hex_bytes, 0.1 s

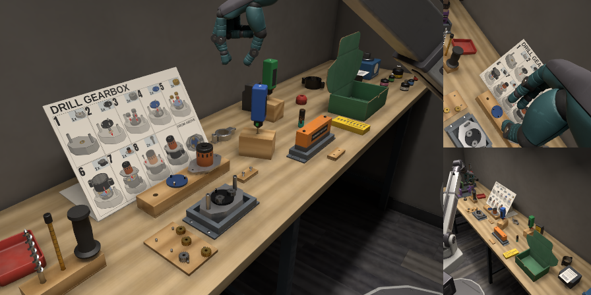R 27 169 658, -3 100 0, -95 -3 31, 25, tips 15 28 122, 24 68 123, 6 68 123, -8 32 78, -19 32 70. Base. Camera 575, 0 48 88, 100 1 0

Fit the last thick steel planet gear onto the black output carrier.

8AB6FC7F68127F37DDBA4800800800800800800800800800800800800800800800800800800
